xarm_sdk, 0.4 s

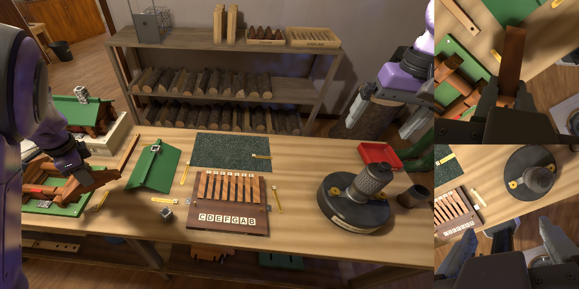R 481 -300 1209, 0 0 -100, -22 -97 0, 94. L 421 418 1002, 0 0 -100, -78 -63 1, 27. Base. Camera 130 8 1489, 68 7 -73, 10 -100 0
right.set_servo_cartesian([480.9, -300.3, 1208.7, -179.8, 0.1, -12.9])
right.set_gripper_position(850)
left.set_servo_cartesian([421.2, 417.7, 1002.3, 179.7, 0.0, -51.0])
left.set_gripper_position(247)
base.move(0.0, 0.0, 0.0)

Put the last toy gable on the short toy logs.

right.set_servo_cartesian([480.9, -300.1, 1208.7, -179.9, 0.1, -12.9])
left.set_servo_cartesian([434.7, 464.3, 1009.9, 180.0, 0.0, -31.1])
left.set_gripper_position(165)
